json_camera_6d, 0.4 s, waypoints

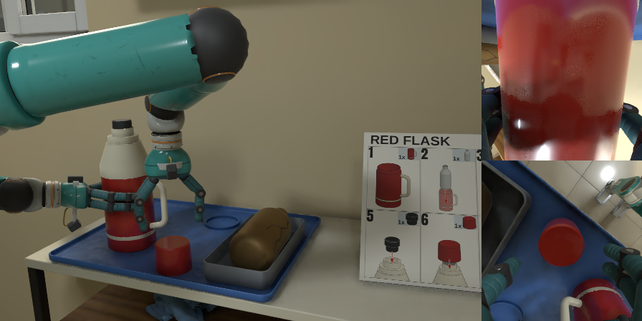R -141 117 904, 1 97 24, -95 8 -29, 95, tips 0 -57 145, 12 55 147, -12 55 146. L -258 76 1029, 91 2 42, -41 -21 89, 104, tips 0 61 146, 12 -61 147, -12 -60 147. Base. Camera 431, -3 -97 -23
{"right": {"position": [-0.141, 0.117, 0.904], "rotation": [0.298, 0.223, -0.928, -0.954, 0.081, -0.287], "gripper": 0.095, "thumb": [0.000, -0.057, 0.145], "index": [0.012, 0.055, 0.147], "middle": [-0.012, 0.055, 0.146]}, "left": {"position": [-0.258, 0.076, 1.029], "rotation": [-0.104, 0.977, 0.186, -0.410, -0.212, 0.887], "gripper": 0.104, "thumb": [0.000, 0.061, 0.146], "index": [0.012, -0.061, 0.147], "middle": [-0.012, -0.060, 0.147]}, "base": [0.000, 0.000, 0.000]}

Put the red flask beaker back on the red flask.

{"right": {"position": [-0.140, 0.134, 0.908], "rotation": [0.297, 0.225, -0.928, -0.955, 0.082, -0.286], "gripper": 0.084, "thumb": [0.000, -0.051, 0.145], "index": [0.012, 0.050, 0.147], "middle": [-0.012, 0.050, 0.146]}, "left": {"position": [-0.258, 0.077, 1.029], "rotation": [-0.104, 0.977, 0.187, -0.410, -0.214, 0.887], "gripper": 0.089, "thumb": [0.000, 0.017, 0.142], "index": [0.012, -0.025, 0.146], "middle": [-0.012, -0.024, 0.146]}, "base": [0.000, 0.000, 0.000]}
